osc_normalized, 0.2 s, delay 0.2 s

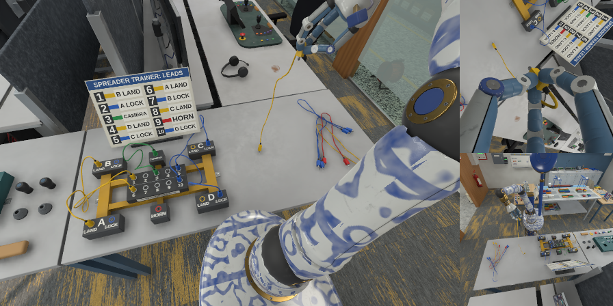R 431 -143 1339, 28 48 -84, 82 33 46, 5, tips 0 -6 144, 12 5 146, -12 4 146. Base. Camera 10 134 1584, 56 -13 -81, -23 -97 0

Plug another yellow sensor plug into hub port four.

[0.044, 0.155, -0.133, -0.084, 0.119, -0.007, 1.00, 0.000, 0.000, 0.000, 0.000, 0.000, 0.000, 0.000, 0.000, 0.000, 0.000, 0.000, 0.000]
